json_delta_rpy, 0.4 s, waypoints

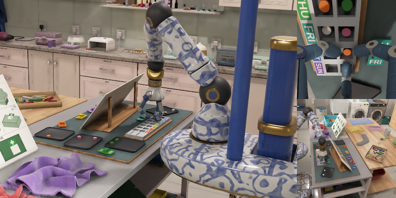R 385 -221 27, 0 1 -100, 87 -50 -1, 25, tips 0 -19 132, 19 11 132, -18 11 132. Base. Camera -312 1440 608, 39 -88 -26, -91 -41 4

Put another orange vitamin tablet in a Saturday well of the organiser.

{"arm": {"position": {"x": -1.5, "y": 6.2, "z": 7.0}, "rotation": {"roll": 0.0, "pitch": 0.0, "yaw": -0.5}, "grip": 0.06, "thumb": {"thumb_x": 0.0, "thumb_y": 7.2, "thumb_z": -3.7}, "index": {"index_x": -9.8, "index_y": -5.8, "index_z": -5.8}, "middle": {"middle_x": 8.7, "middle_y": -5.4, "middle_z": -4.8}}, "base": {"forward": -0.1, "left": 0.0, "turn_left": 0.0}}
